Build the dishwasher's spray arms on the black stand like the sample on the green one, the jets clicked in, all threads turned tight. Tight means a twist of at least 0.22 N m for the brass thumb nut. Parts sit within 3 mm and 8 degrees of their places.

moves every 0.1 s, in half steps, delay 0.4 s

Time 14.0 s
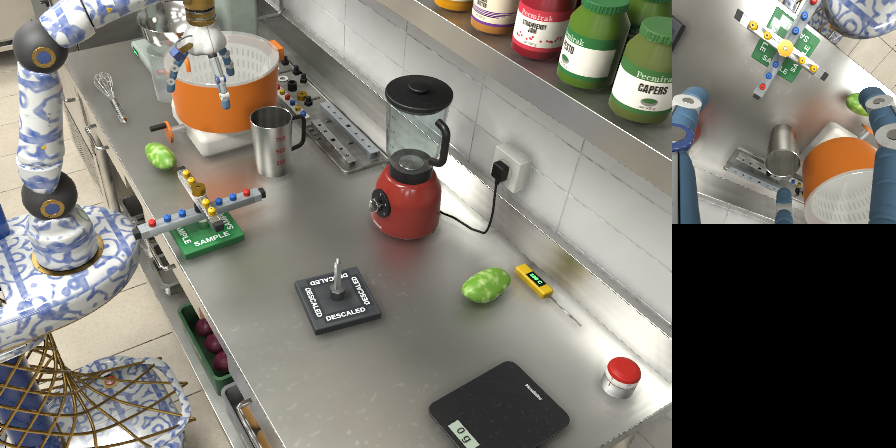C541 R436685577500600500447500585142t500418647i571541647m429541647e365648546

hold
B500497499
B499489498
B498478496
B497467494
B497458491
B496452490
B496449490
B496448490
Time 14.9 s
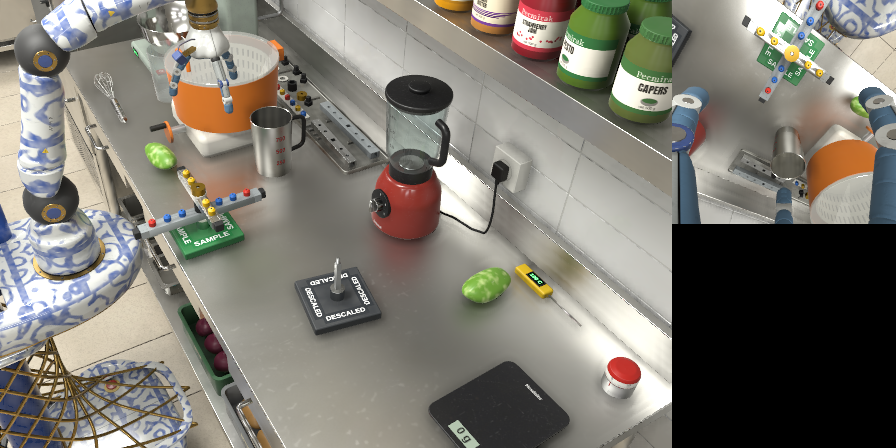C541 R439685571500600500448500585142t500418647i571541647m429541647e367648543

B496450490
B496455491
B497463493
B498473495
B499484497
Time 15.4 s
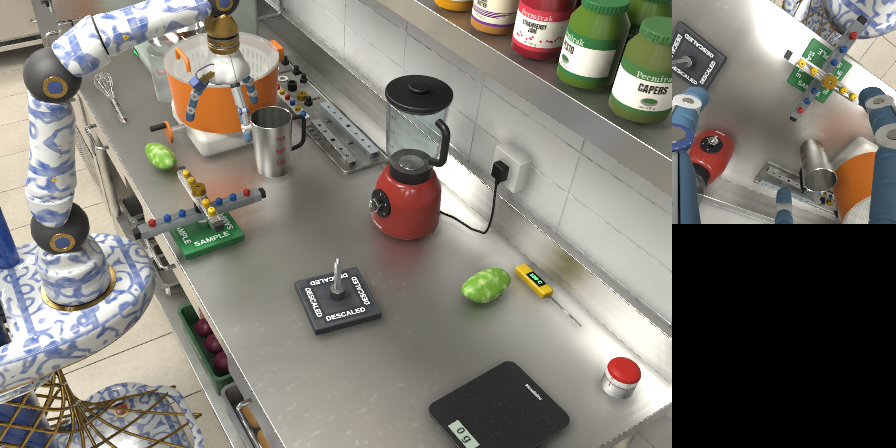C541 R452685544500600500451500587142t500418647i571541647m429541647e379648520

hold
hold
hold
hold
hold
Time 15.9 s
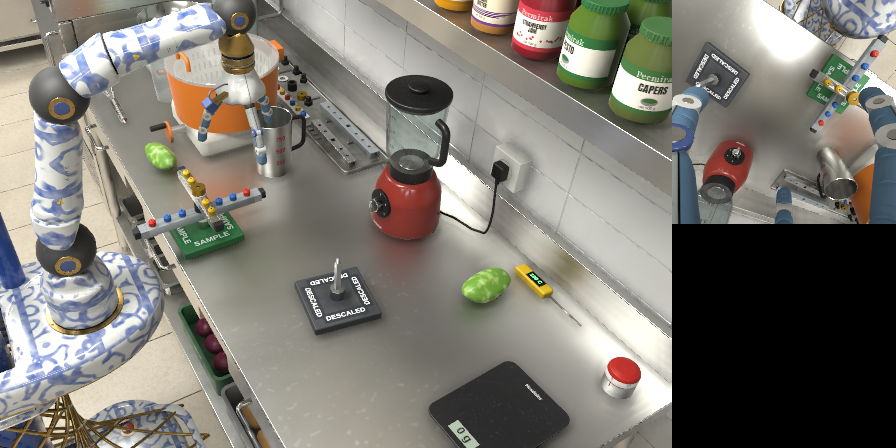C541 R459685528500600501453500588142t500418647i571541647m429541647e387648503

hold
R516516488500508500500t500502500i499499500m501499500
R534534475500516500500t500507500i494497500m506497500
R552552462500526500500t500512500i490494500m510494500
R562566452500532500500t500511500i490495500m510495500
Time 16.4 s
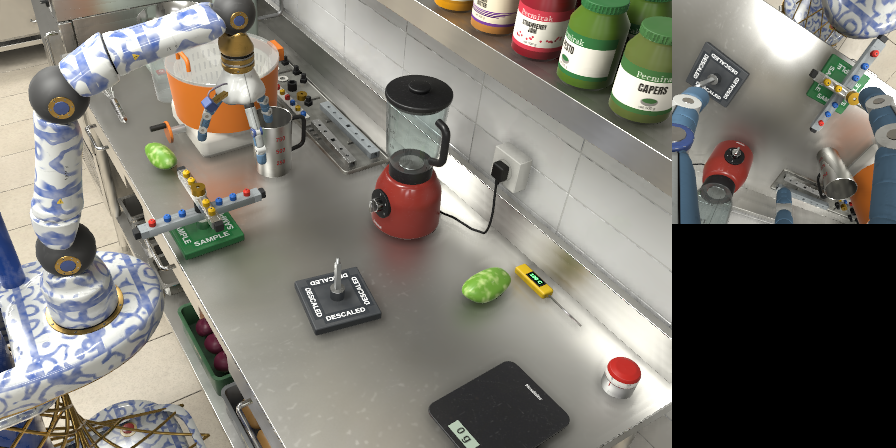C541 R459685529500600500453500588142t500418647i571541647m429541647e387648503

R572580446500536500500t500509500i491495500m509495500
R577592442499538499500t500506500i491495500m509495500
R577598442499540499500t500505500i491494500m509494500
R575598443499538499500t500505500i491495500m509495500
R569594449499536499500t500506500i492495500m508495500
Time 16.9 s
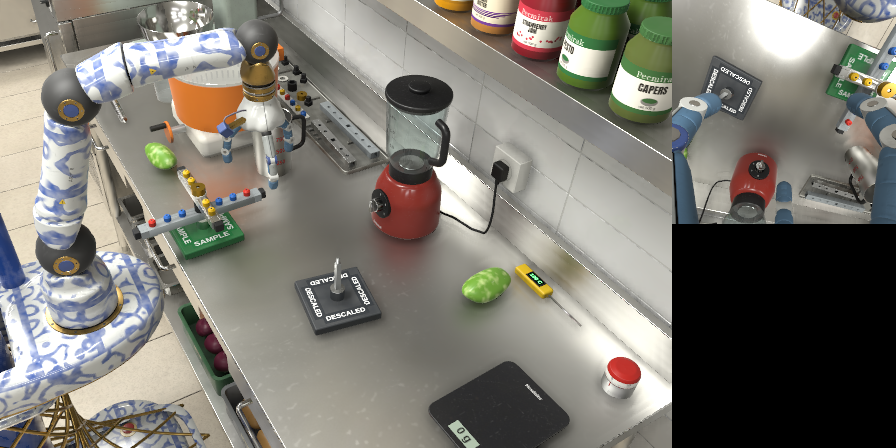C541 R470697520499600501471499596123t500430647i560535647m440535647e392649503

R560586457499530499500t500507500i497498500m503498500
R549576462500526497500t500508500i497498500m503498500
R543564467500522497500t500501500i495497500m505497500
R532548476499516499500t500513499i477487496m523487496
R522532486499510499500t500501500i499500500m501500500
